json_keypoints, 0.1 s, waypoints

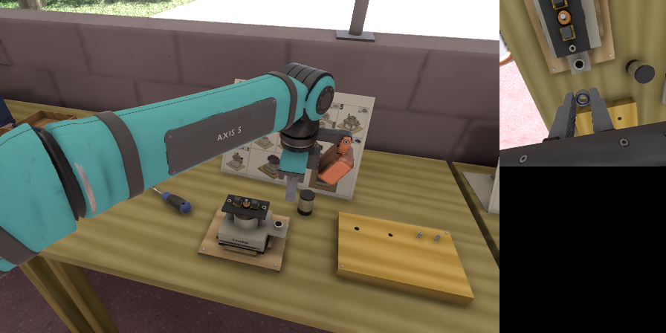R 600 -213 1018, 0 -1 -100, 99 16 0, 20. Camera 138 -315 1434, 73 32 -60, 41 -91 1
{"arm": {"points": [600.2, -211.5, 1137.6, 580.7, -216.0, 1017.7, 619.7, -209.6, 1017.6]}}

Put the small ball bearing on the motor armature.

{"arm": {"points": [587.8, -136.2, 1137.6, 577.4, -138.2, 1017.6, 597.8, -134.7, 1017.5]}}
